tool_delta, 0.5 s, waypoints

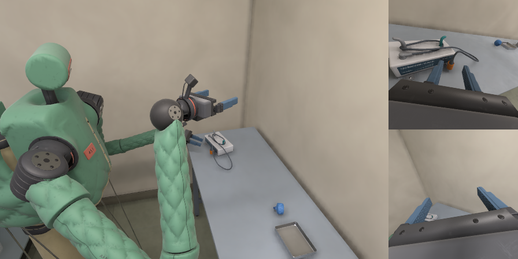R 67 314 713, 73 7 68, 69 -7 -72, 110. L 5 885 1302, 93 30 -23, -23 -2 -97, 46. Base. Camera 1827, -2 52 86, 100 4 0

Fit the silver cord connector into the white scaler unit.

R499502501 L535501472501478500504 B500500500
